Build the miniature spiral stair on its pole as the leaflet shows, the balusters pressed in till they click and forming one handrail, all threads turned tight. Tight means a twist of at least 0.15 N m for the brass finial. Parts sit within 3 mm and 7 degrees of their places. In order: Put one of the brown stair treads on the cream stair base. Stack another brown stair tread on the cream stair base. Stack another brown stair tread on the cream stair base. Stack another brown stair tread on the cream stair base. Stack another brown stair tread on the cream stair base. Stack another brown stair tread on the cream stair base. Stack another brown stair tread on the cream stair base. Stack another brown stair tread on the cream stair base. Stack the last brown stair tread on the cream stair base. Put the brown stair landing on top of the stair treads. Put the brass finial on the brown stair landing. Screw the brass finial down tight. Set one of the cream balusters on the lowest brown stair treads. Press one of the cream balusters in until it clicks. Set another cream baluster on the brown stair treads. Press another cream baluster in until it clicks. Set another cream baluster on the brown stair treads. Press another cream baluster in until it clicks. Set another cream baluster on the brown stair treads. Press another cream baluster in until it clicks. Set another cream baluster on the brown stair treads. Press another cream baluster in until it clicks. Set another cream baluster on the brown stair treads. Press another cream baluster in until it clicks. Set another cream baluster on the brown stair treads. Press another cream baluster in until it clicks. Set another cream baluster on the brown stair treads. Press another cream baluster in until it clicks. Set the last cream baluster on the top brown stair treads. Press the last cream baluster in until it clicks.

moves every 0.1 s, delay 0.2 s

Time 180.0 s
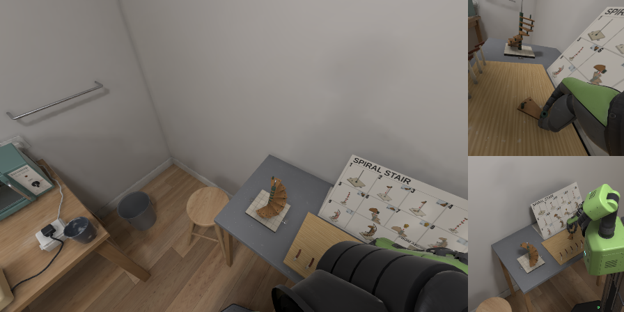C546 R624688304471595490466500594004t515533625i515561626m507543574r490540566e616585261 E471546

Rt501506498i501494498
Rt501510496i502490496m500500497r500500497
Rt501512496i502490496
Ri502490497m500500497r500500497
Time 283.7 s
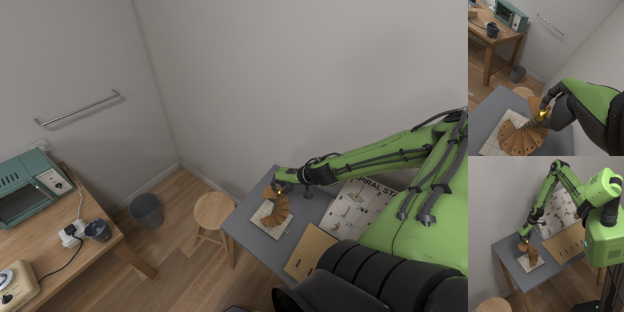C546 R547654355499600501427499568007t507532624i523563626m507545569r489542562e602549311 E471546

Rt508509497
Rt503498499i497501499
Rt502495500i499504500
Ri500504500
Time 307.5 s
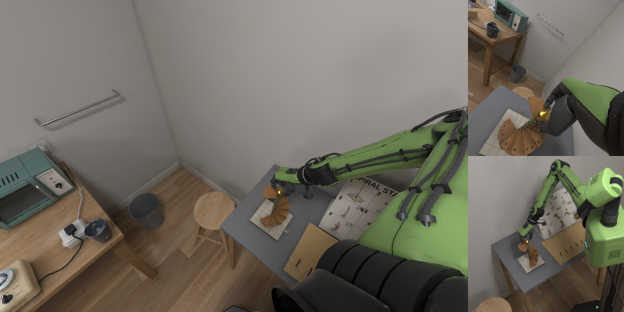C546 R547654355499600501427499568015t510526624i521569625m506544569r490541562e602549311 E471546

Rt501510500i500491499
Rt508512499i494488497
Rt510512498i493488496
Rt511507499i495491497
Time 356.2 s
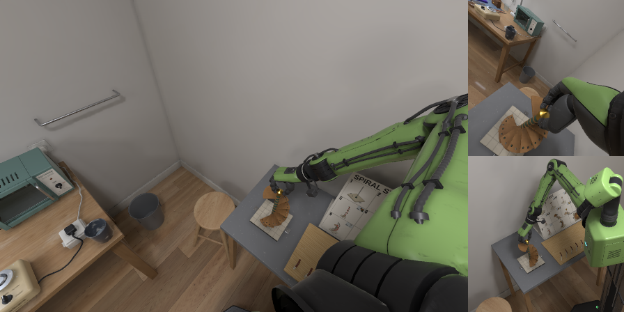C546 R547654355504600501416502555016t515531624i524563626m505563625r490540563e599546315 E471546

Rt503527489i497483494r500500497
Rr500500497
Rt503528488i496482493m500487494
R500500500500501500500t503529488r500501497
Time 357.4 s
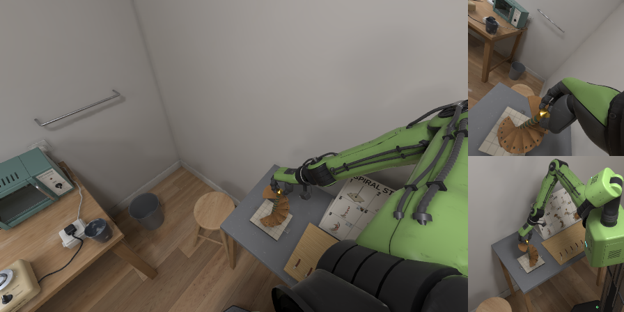C546 R546654354503600501432501574015t512532624i525561625m505563625r490543556e601548313 E471546

R501500501499513499500
R501500502498513499500t511535484i497480492
R501500502498513499500
R501500501499513499500t513535484m500483492
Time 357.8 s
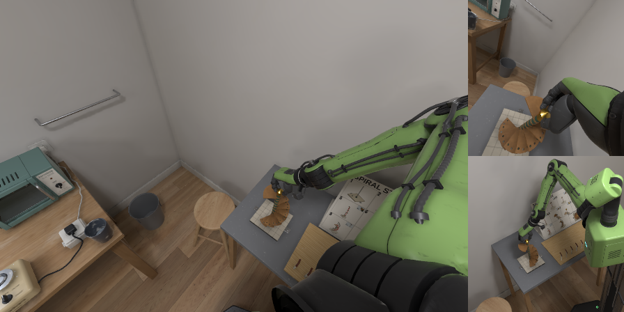C546 R546653355504600499445503583015t510532624i524561625m505563625r490543556e598546316 E471546

R500500501499512499500
R500500501500511499500t514535483i494480491
R500500501500508499500
R500500501500505499500
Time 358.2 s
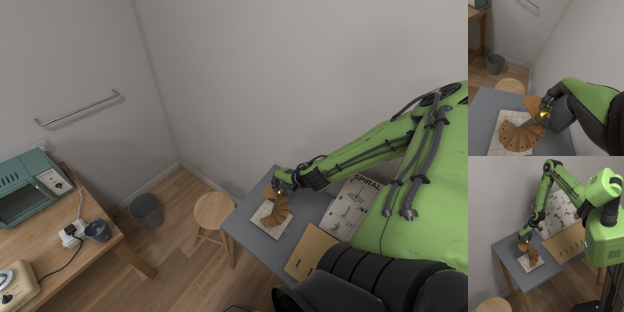C546 R546653355504600497460504591014t510533624i526560625m505562624r490543556e593543320 E471546

Rt515535483i494479491
hold
Rt516535482
Ri492479490
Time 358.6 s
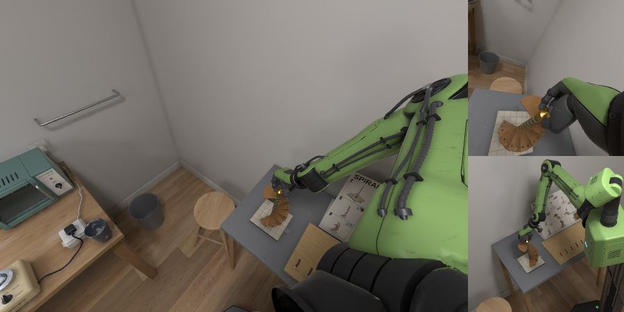C546 R546654355504600498463504593013t511532624i528560625m504561624r490543556e592543321 E471546

hold
Rt515535482i492477489m501486493
R499500500
Rt515536482i496477490
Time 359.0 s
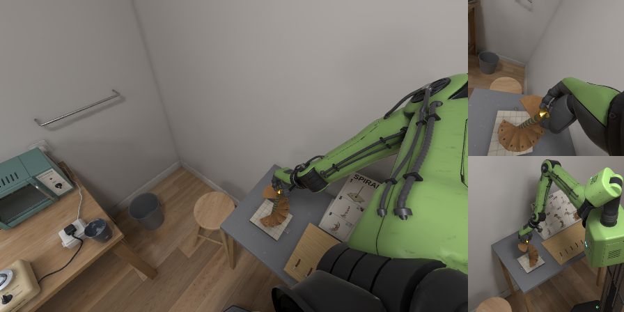C546 R546653355504600498463504593014t512532624i524562626m504560624r490543556e592543321 E471546

Rt509524492i499485495m500493497
Rt500505499i501497499m499499500
Rt498499500i500501500m499502501
Rt498498499i500502500m499504500
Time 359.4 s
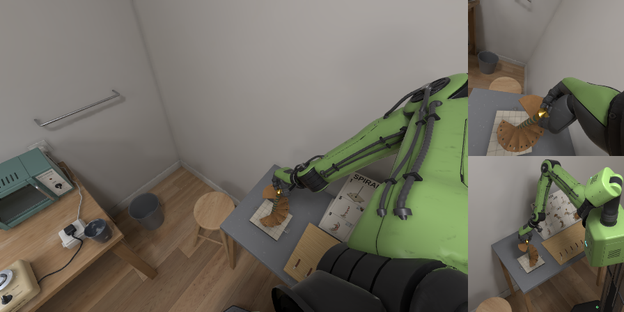C546 R546653355504600498463504593016t514530624i524563626m505559624r490543556e591542321 E471546

Rt500498499i500503500m500505500
Rt501495500i500506500m500507500r500499502
Rt502493500m501509500r500499505
Rt502495501m501506501r500499506
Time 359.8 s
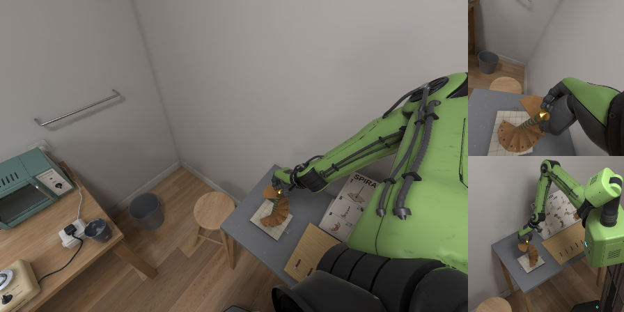C546 R546654355505600497464504593024t513527624i524567626m504565624r490543556e591542321 E471546

Rt502498501r500499505
Rm501500501r500499505
Rt501501500r500499504
hold
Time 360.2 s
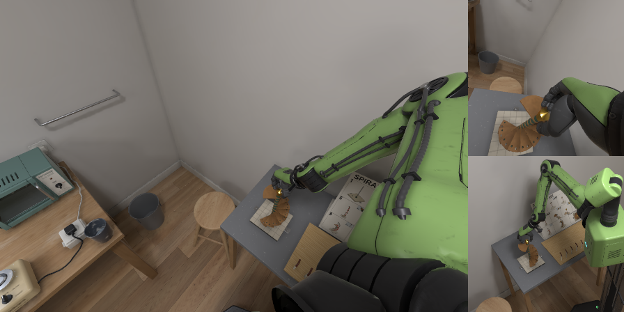C546 R546654355505600497464504593033t515522625i524571626m505571625r490541563e591542321 E471546

hold
R500500500500497500500r500500501
R500500500500492500500
R501500500500488501500
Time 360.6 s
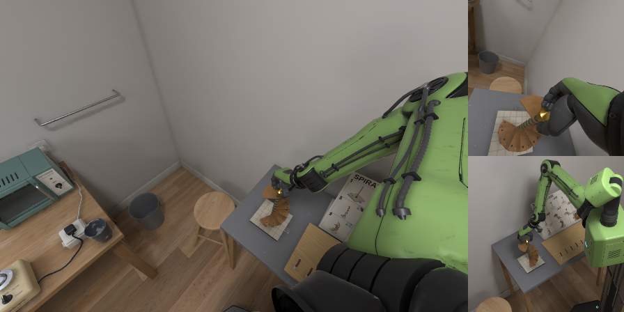C546 R546654355505600497462504592032t515523624i524571626m506570625r490540565e592542321 E471546

R501500499501484501500
R501499499502482501500
R500500499502482501500
R499500500502482500500
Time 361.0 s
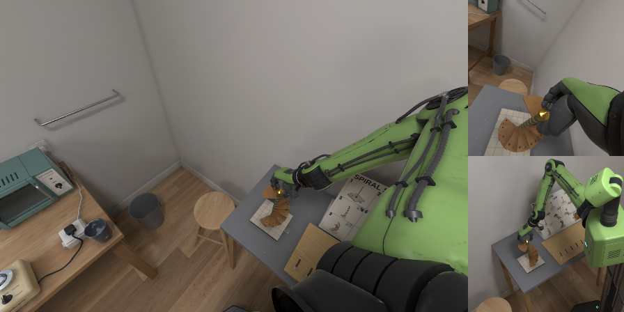C546 R546654355504600500440502580032t515523624i524571626m506570625r490540566e598546315 E471546

R499501500501482500500
R500500501500484501500
R500499501499486501500
R500499500499489500500
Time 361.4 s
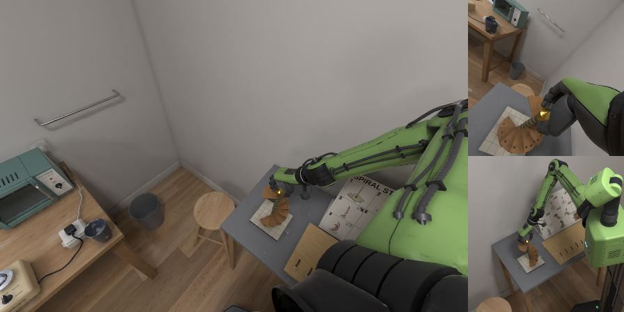C546 R547654355503600502424501565032t515523624i524571626m506570625r490540566e600547313 E471546

R500500499500492499500
R500500500500496499500
hold
hold
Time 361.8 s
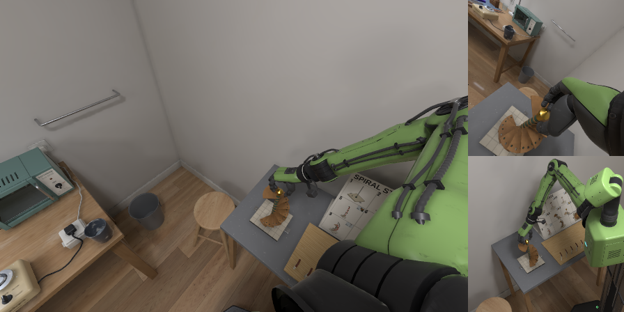C546 R547654355504600502417502555032t515523624i524571626m506570625r490540566e599546314 E471546

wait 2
Rt500504500i500494500m500496500
Rt500505500i500493500m500495500
Rt500505500i500493500m500495500
Rt500505500i500495500m500495500
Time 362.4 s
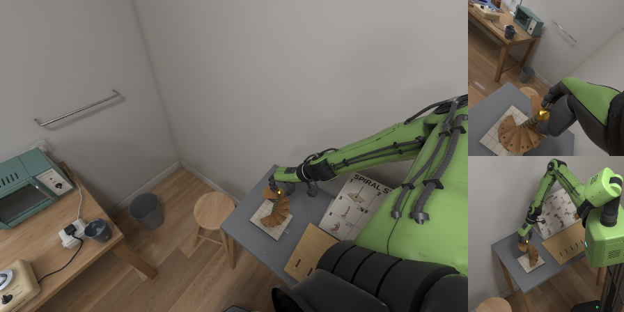C546 R547654355504600502417502555028t515525624i524568626m506568625r490540566e599546315 E471546

Rt500504500i500498499m500495500
Rt500504500m500495500
R500500499t500506498i499493498m500497498
Rt501519493i498486496m500491495r500500497
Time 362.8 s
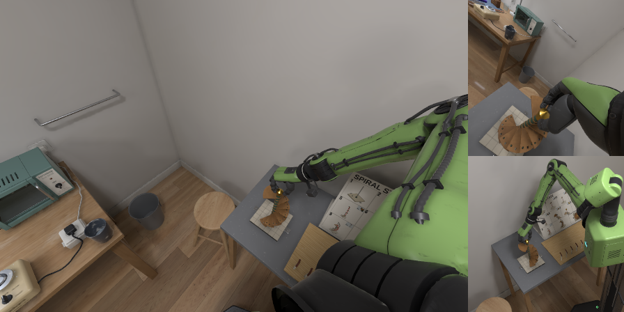C546 R547654355504600502417502555020t515529625i524565626m506563626r490540566e599546315 E471546

Rt502526490i497482495m500488494
Rt503527489i497483494m500487494r500500497
Rr500500497
Rt503528489i497482494m499487494r500500497
Rt504531486i497480493m499485493
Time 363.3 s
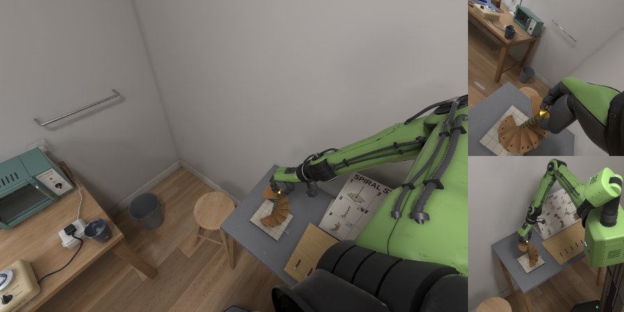C546 R547654355504600502417502555016t515531624i524563626m507562625r490541562e599546314 E471546

Rt504534484i496479492m499483492r500500497
R500500500500502500500
R500500500500505501500r500501497
R500500500500509501500
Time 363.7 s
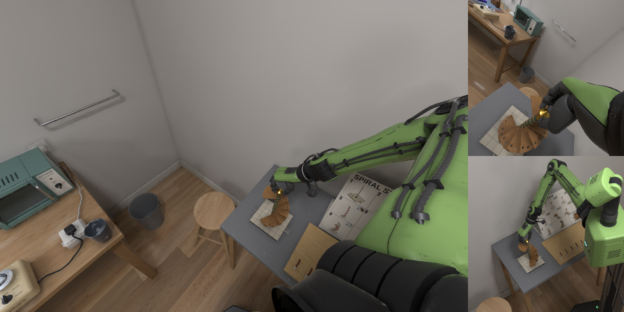C546 R547654355503600502417502556016t515532624i524563626m507562625r490541559e599546314 E471546

R500500500501511500500
R500500500501512499500t505527489i498482494m499486494r500501498
R500500500501513499500
R500500500500513499500t508531486i497481492m498484492r500501499
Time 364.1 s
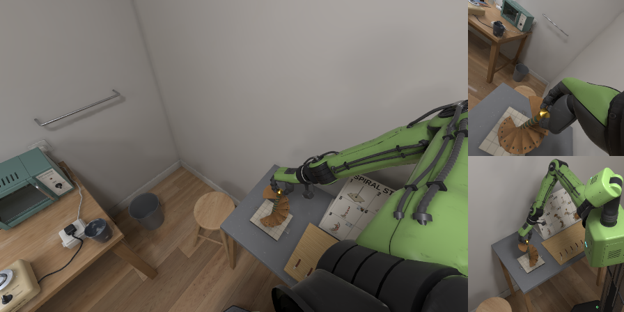C546 R546654355503600502426501568016t513532624i524562626m507563625r490542557e601548313 E471546

R500500500499513500500t509534484i496480492m498482491
R500500500498513500500
R500499500498513500500t511534484m500484492
R499499500498512499500
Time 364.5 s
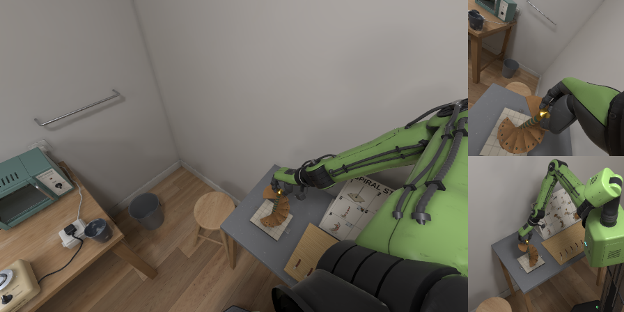C546 R547654355503600500440502580014t511532623i527561626m505561624r490543556e599547314 E471546

R499499500499512499500
R499499500499512499500t513533484i493480492
R499500500500512499500
R499500500500509499500
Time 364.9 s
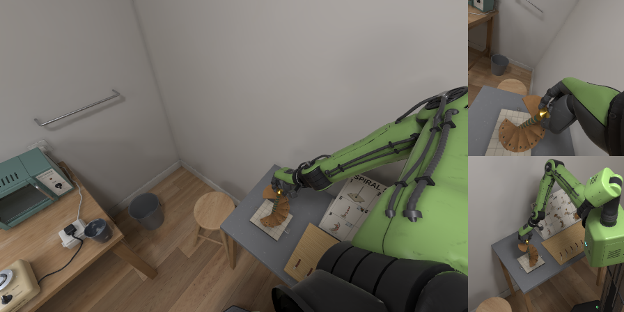C546 R547654354504600498455504589013t510533623i528560625m505561624r490543556e595544318 E471546

R499500500500506499500t515533484i493480491
Rt516534483
hold
hold
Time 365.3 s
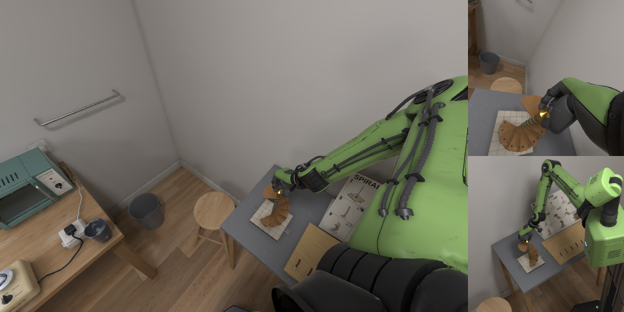C546 R547654355504600497463504593013t510533623i528560625m505561624r490543556e592543320 E471546

Rt517534483i492479490
hold
hold
Rt516535482i500477491m501489495
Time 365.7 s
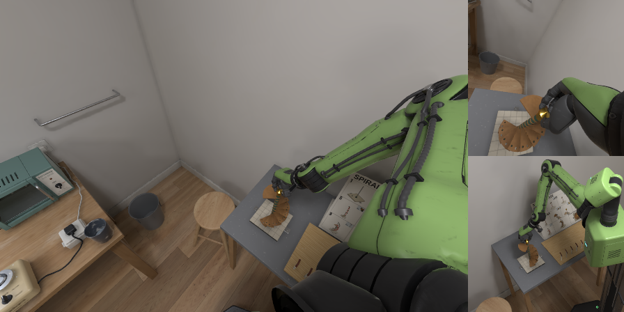C546 R547654355504600498463504593014t512532624i520564626m505558623r490543556e592543320 E471546

Rt513536482m501495498
R497499499500500500500m501499500
Rt509535483i500475490m500502502
hold
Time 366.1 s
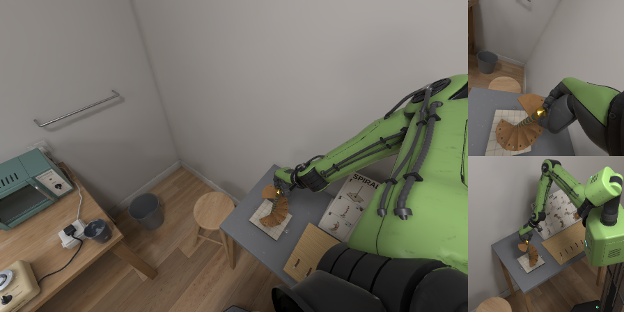C546 R547654356504600498464503593010t518532624i521564626m506551621r490543556e592543320 E471546

hold
Rt507530486i499478491m500501500
Rt503513496i500491498m500500499
Rt500499500i500501500
Rt501498500i501502500m500502500
R496500499t501498500i500503500m500503501
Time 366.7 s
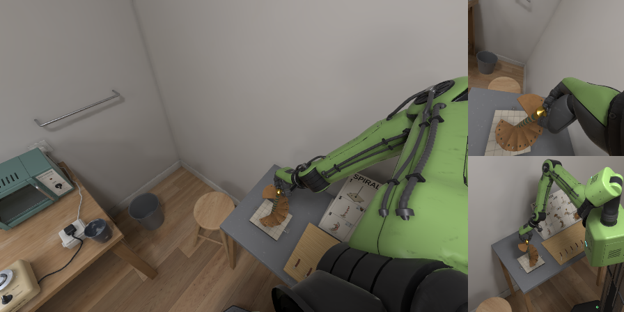C546 R547654356504600499464503593012t517532624i520564626m506552621r490543556e592543320 E471546

Rt502498500i500504500m500505501
R498500498t501494500i501507500m501514503r500499504
Rt500494500i502503500m501517503r500499505
Rm501516503r500499506
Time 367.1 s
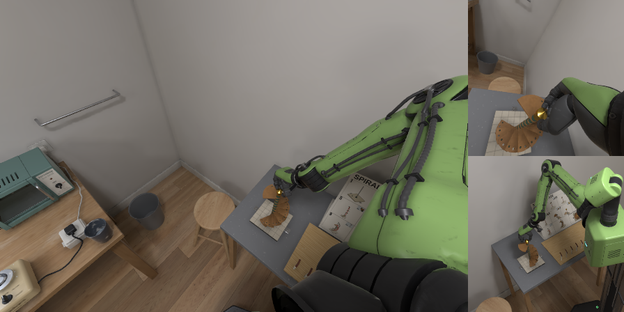C546 R547654356504600498464503593021t517527624i521568626m505556622r490543556e592543320 E471546

Rt499499500i502499499m500506501r500499506
Rt499501500m500500501r500499505
hold
Rt499501500
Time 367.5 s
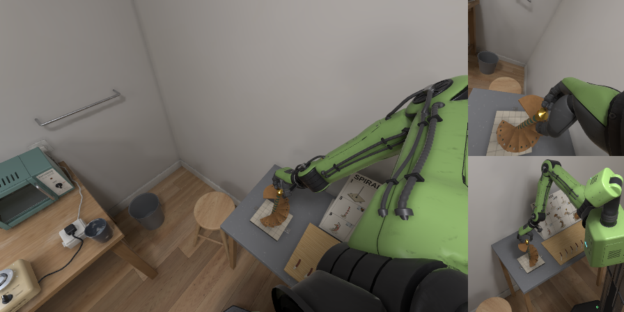C546 R547654355504600498463504593034t516522624i523570626m506573625r490541563e592543320 E471546

Rr500500501
hold
hold
R499500499500497500500
R497499498499494500500
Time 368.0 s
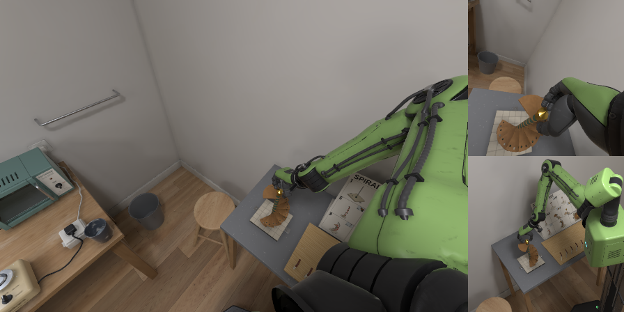C546 R547654355504600498463504593032t515523624i523570625m506571626r490540566e592543320 E471546

R497499499499489500500
R499499499500484501500
R500499500502482501500
R501500499503482501500
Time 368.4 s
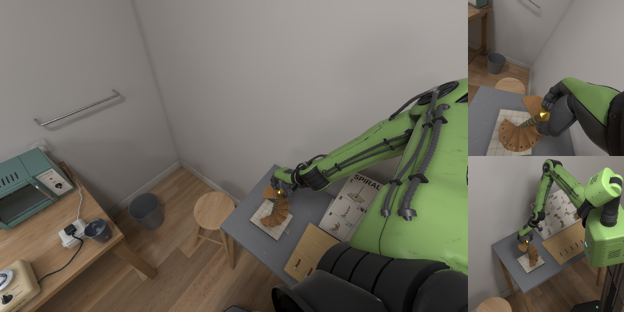C546 R546654355504600498450504586032t515523624i524570625m506571626r490540566e596544318 E471546

R500500500502482501500
R499500500501483500500
R499500500500484500500
R500500500499484500500
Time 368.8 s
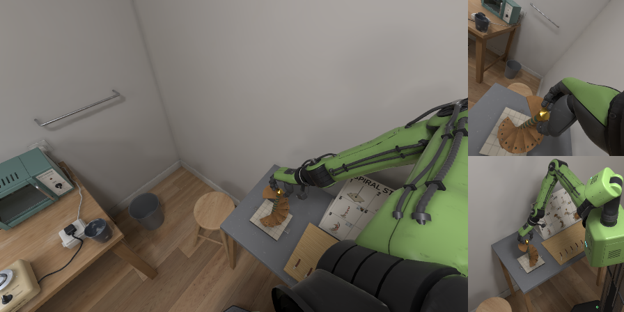C546 R546654355504600502427501568032t515523624i524570625m506571626r490540566e600547314 E471546

R501499500499487500500
R501499500500492500500
R500499500500496500500
R500500500
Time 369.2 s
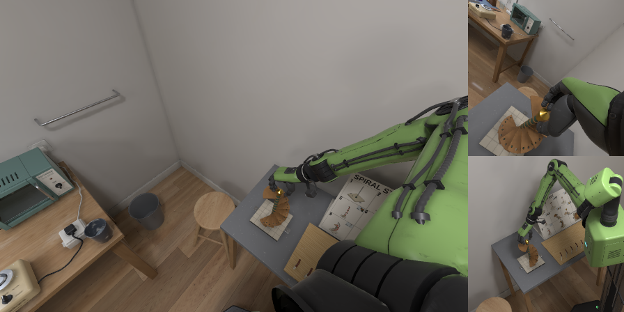C546 R547654355503600502417502556032t515523624i524570625m506571626r490540566e599547314 E471546

hold
hold
hold
hold
Rt500504500i500496500m500494499
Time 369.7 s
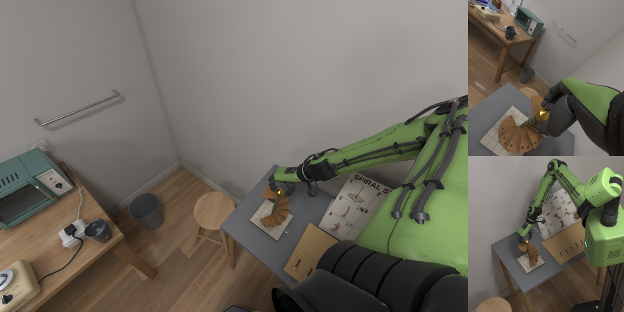C546 R547654355503600502416502555032t515523624i524570625m506571626r490540566e599546314 E471546

hold
Rt500504500i500496500m500494500
Rt500504500i500496500m500495500
Rt500504500i500496500m500495500
Ri500501500m500501500
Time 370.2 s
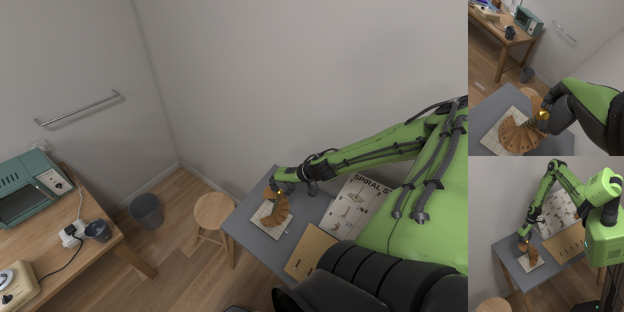C546 R547654355503600502416502555023t515528624i524566625m506564626r490540566e599546314 E471546

Rt500501500i500501500
Rt501510497i499494498m500494497r500500499
Rt502524491i498487496m499486494r500500497
Rt504535484i497480493m499480491
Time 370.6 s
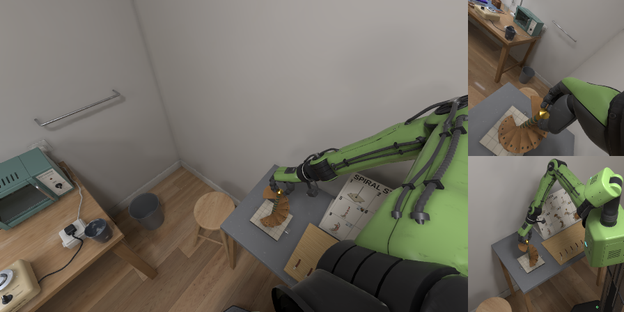C546 R547654355503600502416502555020t515530624i524566625m506565625r490540566e599546314 E471546

Rr500500497
Rr500500497
hold
Rr500500497
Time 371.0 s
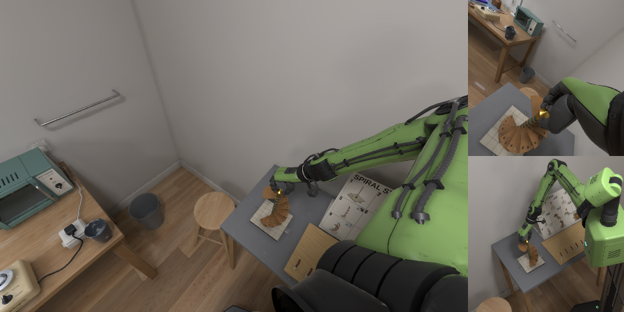C546 R547654355503600502416502555016t515532624i523564625m507562625r490541562e599546314 E471546

hold
Rr500501497
hold
R499500500500502500500
R499500500500505500500r500501498
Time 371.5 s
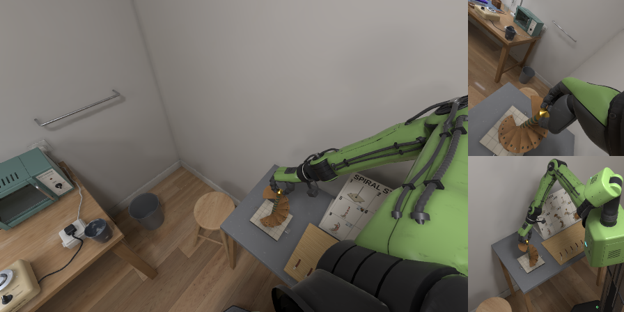C546 R547654355503600502416502555016t515532624i523564625m507562625r490541558e599546314 E471546

R499500500500508500500
R499500500501511500500
R499500500501512500500
R500500500501513500500
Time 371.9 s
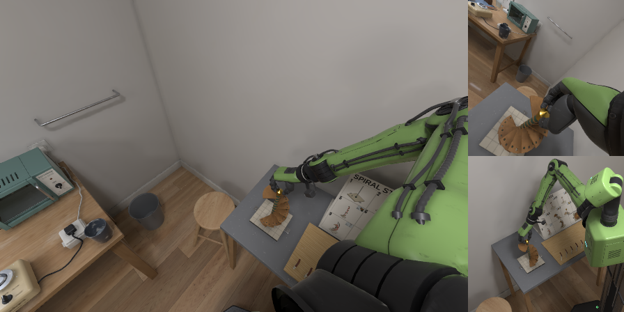C546 R546654355503600502423501563016t513532624i523563625m507562625r490542556e600547314 E471546

R500500500500513500500
R500500501499513500500t509534484i498484494r499501500
R500500501498513499500
R500500501498513499500t512534484m498481491
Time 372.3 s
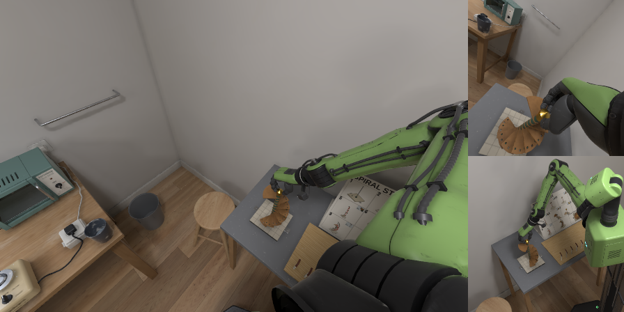C546 R546653355503600501435501576016t510532623i524562625m507563625r490543556e600547314 E471546

R500500501498513499500
R500500501499513499500
R500500500499513499500t513534484m501484492
R499500500500512499500
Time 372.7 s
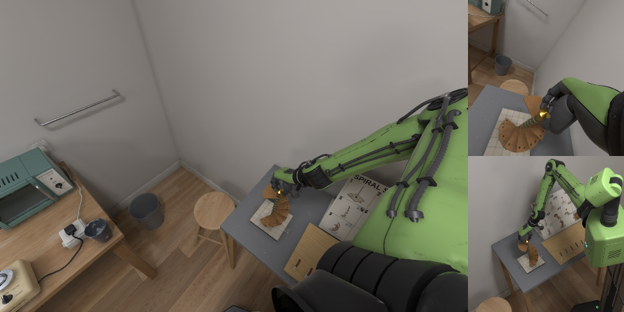C546 R546654355504600498451504587014t510532623i525562625m504560624r489543556e596544318 E471546

R499500500500509500500t515534484i496484494
R499500499500506500500
R498500499
hold
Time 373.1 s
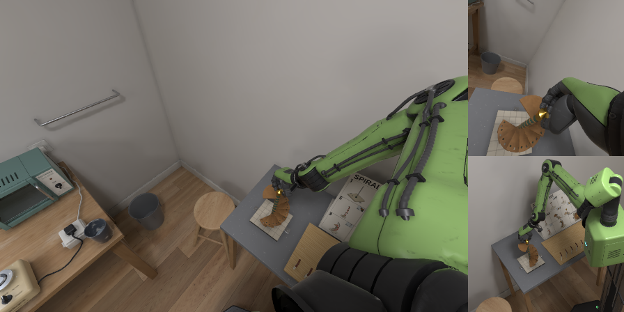C546 R547654355504600498463504593014t511532623i525562625m507560624r489543556e592543320 E471546

Rt515534483i495482493
hold
hold
R499500500t516534483m498486493
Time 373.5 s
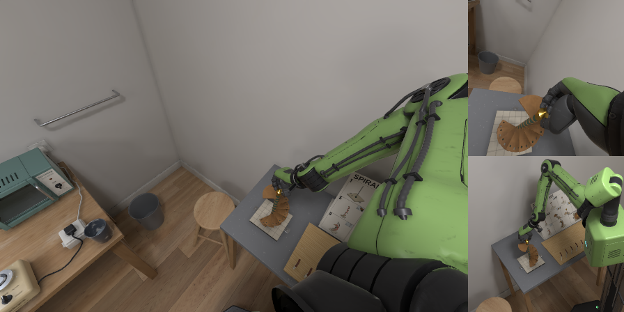C546 R546654355504600498463504593014t511532623i524563625m507559624r489543556e591542321 E471546

hold
hold
Rt516534483i497481492m500489495
hold
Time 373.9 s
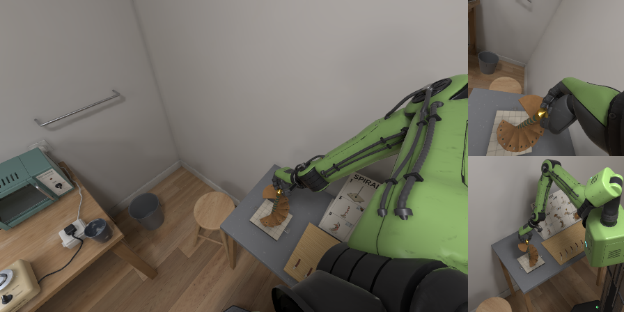C546 R547654355504600498463504593013t512532623i525563625m506557623r489543556e592543321 E471546

Rt509518494i498490497m500495498
Rt499500500i499500500m499500500
Rt499499500i499502500m499502500
Rt500498500i499503500m500503500
Rt501498499i500504500m500504500
Rt503493500i500507501m500509501r500499502
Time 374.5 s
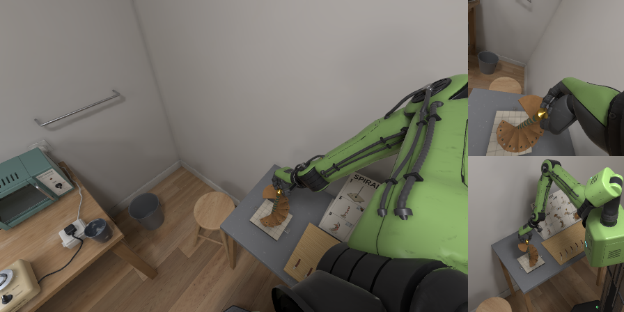C546 R547654355504600498463504593017t510529624i524565625m505558624r489543556e592543321 E471546

Rt504493500i500504500m501510501r501498506
Rt504495501r501497507
Rt502499501m501504501r501498506
Rr500499504
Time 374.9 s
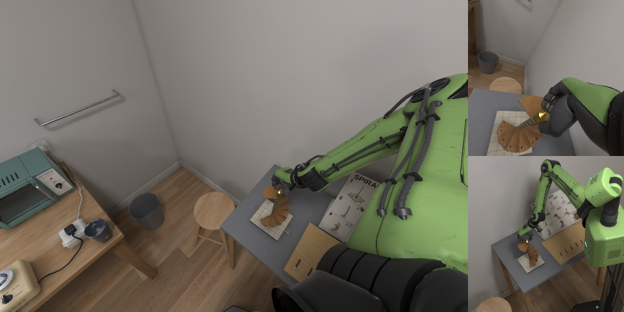C546 R547654355504600497463504593031t513523624i524570625m505568625r490542560e592542321 E471546

Rr500500503
hold
hold
hold
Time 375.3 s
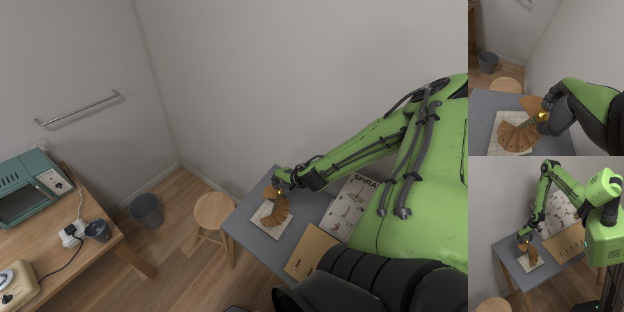C546 R547654355504600497463504593033t515523625i524570625m506570625r490540566e592542321 E471546

hold
hold
R500500499500501500500
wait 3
R499500499500496500500
R499499499500492500500
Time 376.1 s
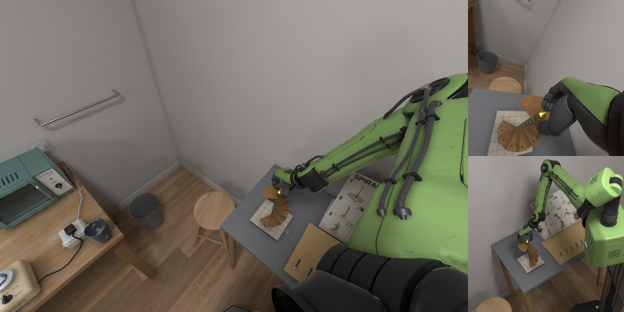C546 R547654355504600497464504593033t515523625i524570625m506570625r490540566e592543321 E471546

R499499499500487501500
R500500499501484501500
R501500499502482501500
R500500499502482500500
